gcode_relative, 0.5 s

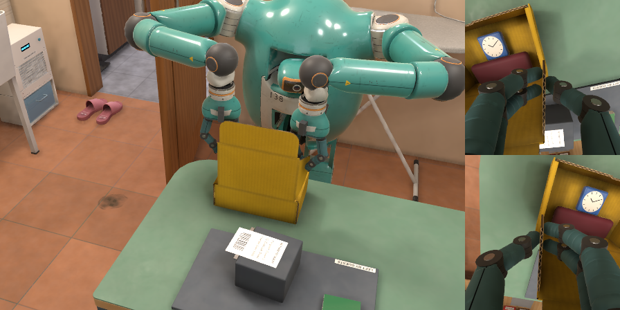R 471 -109 160, 0 -1 -100, -30 95 -1, 1, tips 0 -10 146, 12 8 146, -12 7 146. L 470 100 162, 1 0 -100, 30 95 1, 1, tips 0 10 146, 12 -8 147, -12 -8 146. Base. Camera 1378 205 844, -77 -24 -59, -31 95 1

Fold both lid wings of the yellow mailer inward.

T1 G91 G1 X-2.3 Y22.2 Z0.7 A-0.3 B0.0 C-5.8 S17.8
T1 M100 (thumb) 0.0 -10.1 -0.4
T1 M100 (index) 0.0 7.6 0.1
T1 M100 (middle) 0.0 6.8 -0.2
T2 G91 G1 X-2.1 Y-22.4 Z-0.3 A-0.2 B-0.4 C5.9 S17.2
T2 M100 (thumb) 0.0 10.0 0.5
T2 M100 (index) 0.0 -7.4 0.1
T2 M100 (middle) 0.0 -6.4 0.4
